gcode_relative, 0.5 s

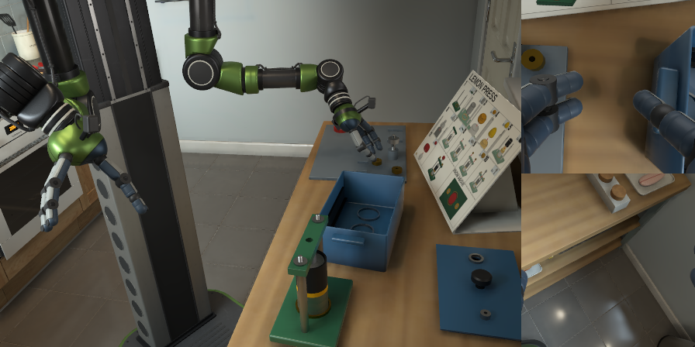R 455 -356 333, 67 -24 -71, 1 -95 32, 126, tips 0 -75 146, 12 74 147, -12 74 147. L 436 404 125, 52 24 -82, 46 -89 3, 39, tips 0 29 145, 12 -28 146, -12 -28 146. Base. Camera 1102 -579 707, -67 58 -47, 69 72 -9

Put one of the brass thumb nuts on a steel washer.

T1 G91 G1 X0.2 Y0.4 Z0.1
T2 G91 G1 X-56.6 Y89.6 Z-35.5 A-2.4 B6.0 C3.5 S39.5
